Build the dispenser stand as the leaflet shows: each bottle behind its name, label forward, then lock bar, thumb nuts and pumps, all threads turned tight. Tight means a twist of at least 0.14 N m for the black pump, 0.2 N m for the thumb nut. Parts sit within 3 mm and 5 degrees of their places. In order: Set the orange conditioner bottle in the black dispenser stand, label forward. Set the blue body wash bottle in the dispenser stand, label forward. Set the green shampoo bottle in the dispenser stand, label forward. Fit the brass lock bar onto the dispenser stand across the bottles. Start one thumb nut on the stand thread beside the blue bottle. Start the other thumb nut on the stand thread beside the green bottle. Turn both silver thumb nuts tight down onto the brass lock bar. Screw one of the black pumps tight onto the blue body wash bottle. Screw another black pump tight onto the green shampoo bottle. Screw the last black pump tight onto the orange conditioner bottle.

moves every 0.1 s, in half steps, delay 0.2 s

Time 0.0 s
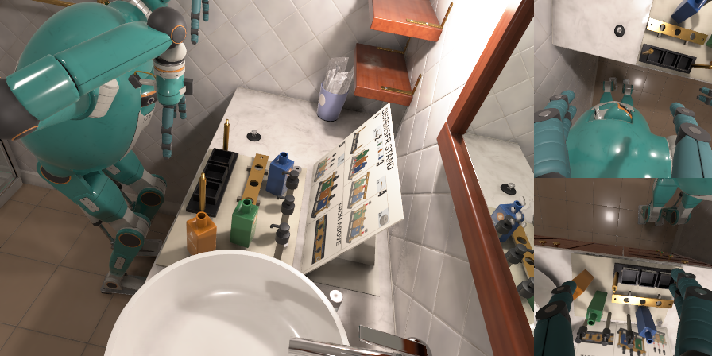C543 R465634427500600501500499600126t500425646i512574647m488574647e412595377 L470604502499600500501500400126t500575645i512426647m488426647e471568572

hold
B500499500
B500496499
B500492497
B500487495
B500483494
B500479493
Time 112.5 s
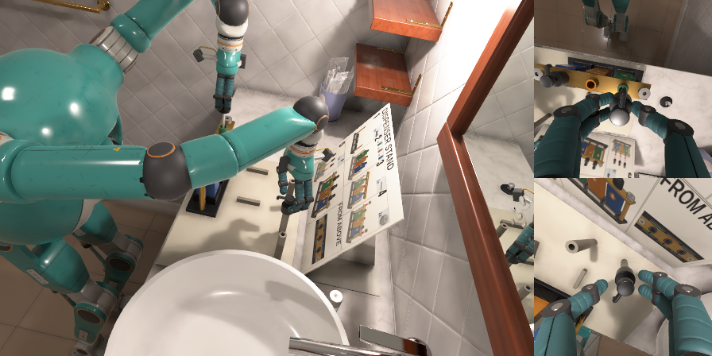C543 R535661409500600500544500410041t500471645i512528647m488528647e475610366 L491639467497600497505504600021t500518645i512480646m488479646e465582538

Rt500499500i500495500m500501500 L500534500
L500516500
Rt500501500i500499500m500499500 L500504500
Rt500510497i500493497m500492498
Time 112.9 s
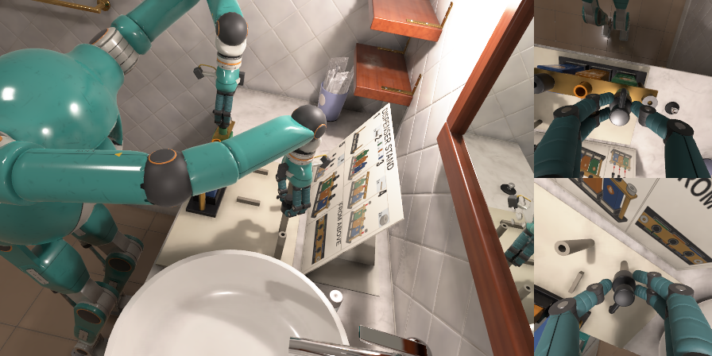C543 R535665409500600500544500410027t500477645i512521647m488521647e475612365 L491650467497600496505504600021t500518645i512480646m488479646e467585539

Rt500516494i500489495m500487496
Rt500518493i500486495m500486495
Rt500520492i500485494m500484494
Rt500521491i500484494m500483494
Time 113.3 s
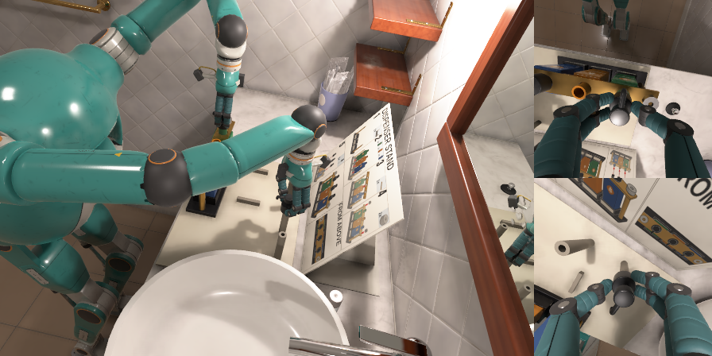C543 R535665409500600500544500410024t500479645i512518646m488520646e475612365 L491650467497600496505504600021t500518645i512480646m488479646e467585539

Rt500521491m500482494
hold
Lt500471485i500525489m500525489
hold
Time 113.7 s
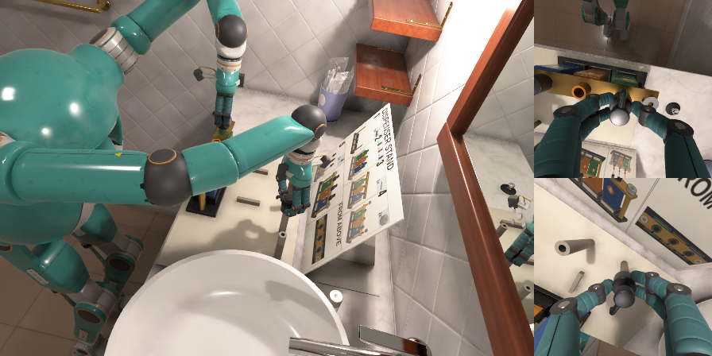C543 R535665409500600500544500410022t500480644i512518646m488520646e475612365 L491650467497600496505504600021t500518645i512480646m488479646e467585539

hold
L500500500502500499500
L500502500
L498504501502500499500
L498508501
L500510500
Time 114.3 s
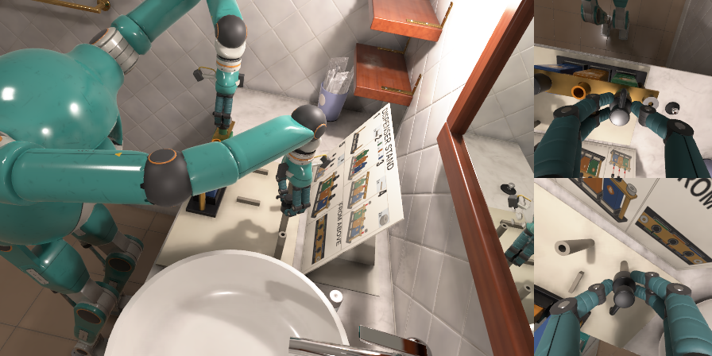C543 R535665409500600500544500410022t500479644i512518646m488520646e475612365 L491650467497600497505503600021t500518645i512480646m488479646e467585539

L500510500
L500510500
L500508500
L500506500
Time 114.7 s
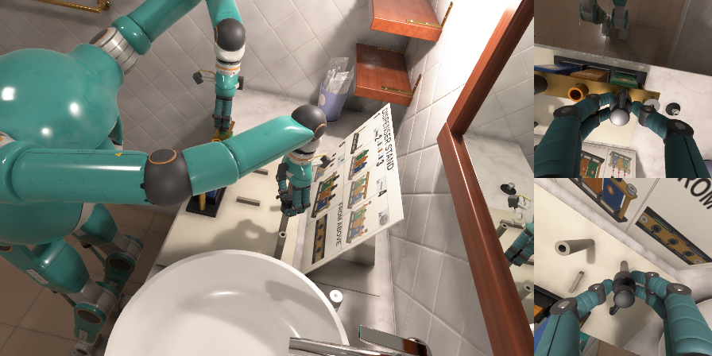C543 R535665409500600500544500410022t500479644i512518646m488520646e475612365 L491652467498600498505503600021t500518645i512480646m488479646e468585539

L500502500
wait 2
L502502499500550500500t500474488i500523491m500523491e502498496
L503502498502598499500t500477490i500521492m500521492
L503502498502614499500t500478491i500520493m500520493
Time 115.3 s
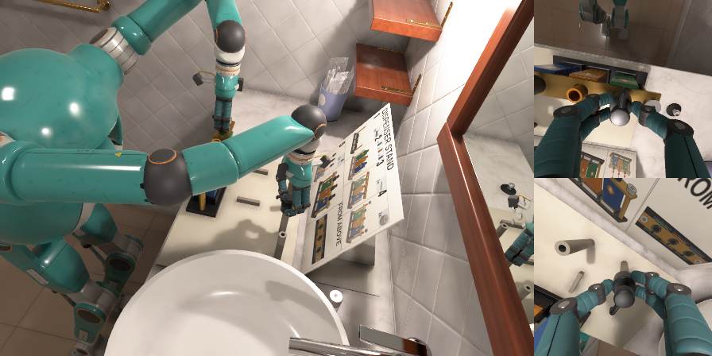C543 R535665409500600500544500410022t500480644i512518646m488520646e475612365 L491653467498600497505503600021t500519645i512480646m488480646e468586539

L502502499502616499500t500479491i500518493m500518493
L502502499502618499500t500480492m500517494e510506493
L502502496502618499500t500481492i500516494
L499502496502618499500m500516494
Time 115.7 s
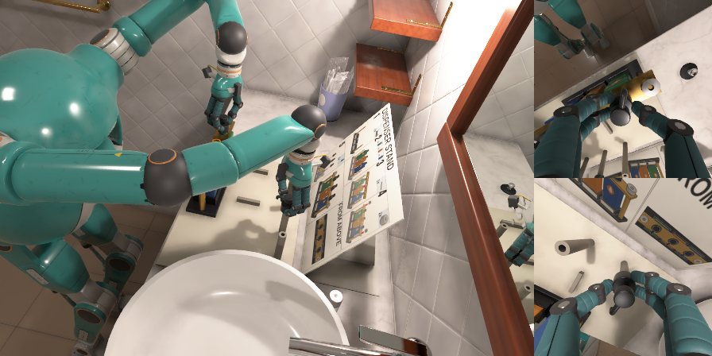C543 R535665409500600500544500410022t500480644i512518646m488520646e475612365 L491653467497600500574502567022t500519645i512481646m488480646e470587538

L499504496500618500500t500482493e509508496
L499504498500616500500i500515495m500515495
L499502498502616499500
L498504497502618499500e506508498
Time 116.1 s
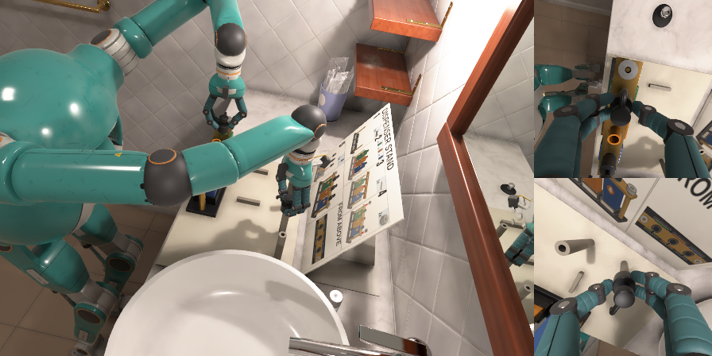C543 R535665409500600500544500410022t500480644i512518646m488520646e475612365 L492653466498600502599503486022t500519645i512480646m488480646e472589536

L496504498502618499500
L494502499502618499500
L496504501500616500500
L496504501500618500500e498510508
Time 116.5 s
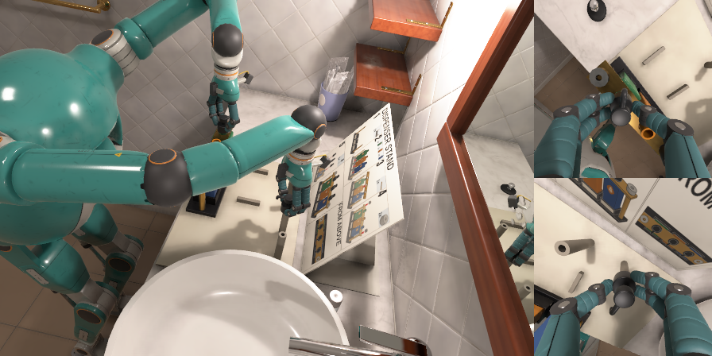C543 R535665409500600500544500410022t500480644i512518646m488520646e475612365 L491653466501600504553503415022t500520645i512480646m488480646e473591536

L496504501500618500500t500483493i500514495m500514495
L496504501500618500500
Rm500482493 L497504502500616500500e497510509
L498504504502618499500i500515495m500515495
